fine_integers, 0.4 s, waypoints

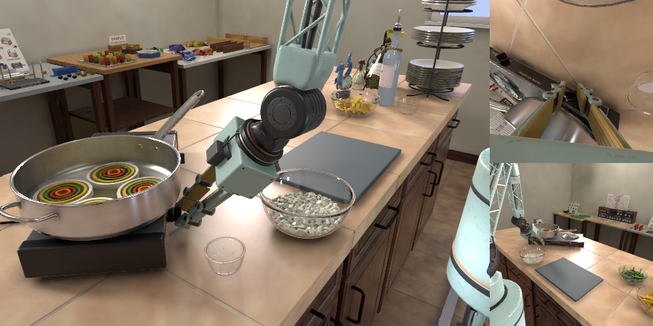R 514 -614 47, 13 -64 -75, 66 62 -42, 32. Base. Camera 1004 -105 493, -73 -53 -43, -59 81 0
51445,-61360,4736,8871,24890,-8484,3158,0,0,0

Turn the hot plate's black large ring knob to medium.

51237,-61384,4959,9544,24514,-6246,2372,-9,2,4
